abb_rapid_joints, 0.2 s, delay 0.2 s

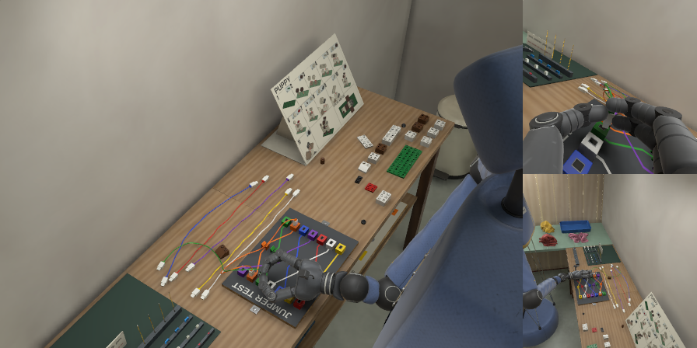R joints 29 46 -99 110 58 -17 103, 629 -96 69, 90 41 -15, 44 -82 37, 0, tips 0 -14 159, 15 3 157, -15 14 162. Torso joints 845. Base. Camera -80 654 1445, 49 -52 -69, -73 -68 -1
MoveAbsJ [28.9,46.3,-99.1,110.5,58.4,-17.0,103.3], vmax, fine, tool0;
g_MoveTo 0.4;
Set_thumb [0.0,-13.9,159.0];
Set_index [15.2,3.5,156.6];
Set_middle [-15.2,14.5,162.3];
Set_torso [844.6];
Set_base [0.0,0.0,0.0];

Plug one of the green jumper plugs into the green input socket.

MoveAbsJ [25.7,42.5,-96.6,110.8,65.8,-22.9,100.1], vmax, fine, tool0;
g_MoveTo 0.0;
Set_thumb [0.0,-5.2,153.8];
Set_index [15.2,3.3,156.7];
Set_middle [-15.2,1.0,154.8];
